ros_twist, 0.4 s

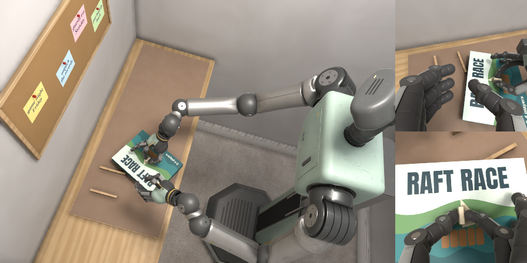R 662 19 86, 27 41 -87, 89 -44 7, 7, tips 0 -12 145, 23 80 145, 0 13 147, -23 84 143. L 630 168 214, 77 -28 -57, -35 -94 0, 20, tips 0 20 145, 23 -18 147, 0 -18 147, -23 -18 146. Base. Camera 505 504 1408, -1 -46 -89, -96 -24 14

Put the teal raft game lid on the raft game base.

right_twist: {linear: {x: 0.001, y: 0.001, z: 0.123}, angular: {x: 0.00, y: 0.00, z: 0.00}}
right_gripper: {position: 0.023}
right_thumb: {thumb_x: 0.000, thumb_y: -0.022, thumb_z: 0.001}
right_index: {index_x: 0.000, index_y: 0.041, index_z: -0.026}
right_middle: {middle_x: 0.000, middle_y: 0.022, middle_z: 0.001}
right_ring: {ring_x: 0.000, ring_y: 0.026, ring_z: -0.021}
left_twist: {linear: {x: 0.000, y: 0.000, z: 0.000}, angular: {x: 0.00, y: 0.00, z: 0.00}}
left_gripper: {position: 0.019}
left_thumb: {thumb_x: 0.000, thumb_y: 0.000, thumb_z: 0.000}
left_index: {index_x: 0.000, index_y: 0.000, index_z: 0.000}
left_middle: {middle_x: 0.000, middle_y: 0.000, middle_z: 0.000}
left_ring: {ring_x: 0.000, ring_y: 0.000, ring_z: 0.000}
cmd_vel: {linear: {x: 0.000, y: 0.000}, angular: {z: 0.000}}
